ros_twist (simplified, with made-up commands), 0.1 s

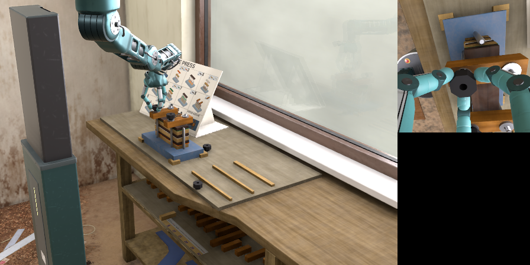R 455 396 196, 0 0 -100, 80 -60 0, 33, tips 0 -24 153, 21 12 153, -21 12 153. Base. Camera -487 -1534 926, 48 80 -37, 86 -51 0

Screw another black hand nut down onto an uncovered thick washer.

twist: {linear: {x: 0.000, y: 0.000, z: 0.000}, angular: {x: 0.00, y: 0.00, z: 0.00}}
gripper: {position: 0.015}
thumb: {thumb_x: 0.000, thumb_y: 0.115, thumb_z: -0.056}
index: {index_x: -0.143, index_y: -0.083, index_z: -0.086}
middle: {middle_x: 0.145, middle_y: -0.079, middle_z: -0.095}
cmd_vel: {linear: {x: 0.000, y: 0.000}, angular: {z: 0.00}}
